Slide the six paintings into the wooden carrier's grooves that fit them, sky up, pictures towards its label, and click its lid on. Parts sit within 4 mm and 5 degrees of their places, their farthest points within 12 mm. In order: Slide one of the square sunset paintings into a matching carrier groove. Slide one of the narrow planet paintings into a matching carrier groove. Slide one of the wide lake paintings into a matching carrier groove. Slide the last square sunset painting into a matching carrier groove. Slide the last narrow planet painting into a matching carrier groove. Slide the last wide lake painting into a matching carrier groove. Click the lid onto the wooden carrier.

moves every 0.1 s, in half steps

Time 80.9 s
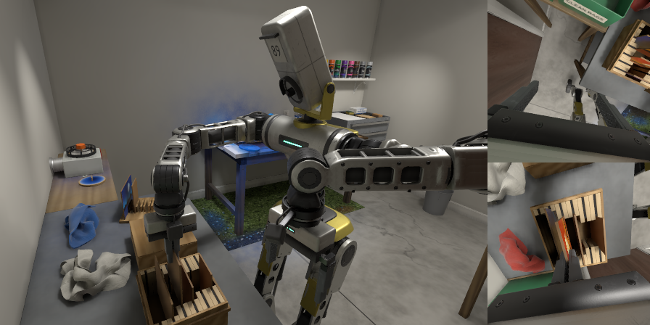C520 R458617388500600500588500548004e455561460 L525594351500600500438500578110e596533347

R500512500
R500528500
R500550500
R500564500
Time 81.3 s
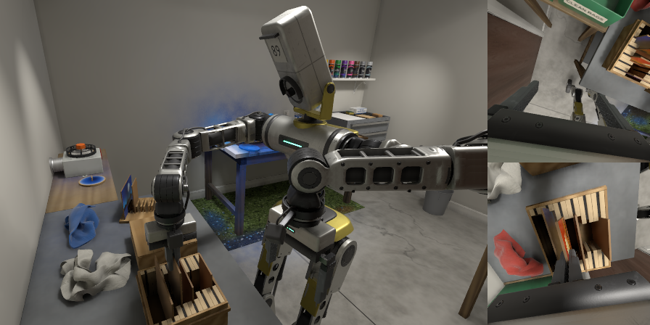C520 R458622388500600500588500548004e455564460 L525594351500600500438500578110e596533347

R500566500
R500558500
R500542500
R500524500
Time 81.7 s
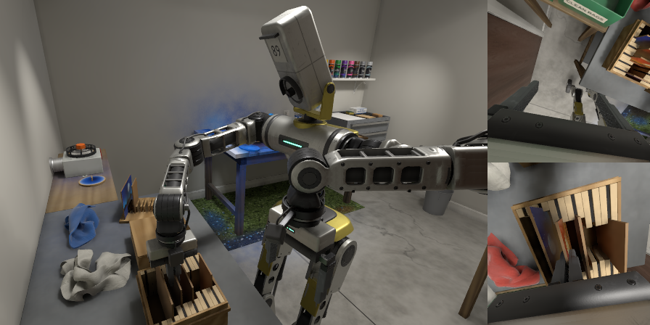C520 R458635388500600500588500548004e457570459 L525594351500600500438500578110e596533347

R500510500
hold
hold
R500502500500500500512
hold
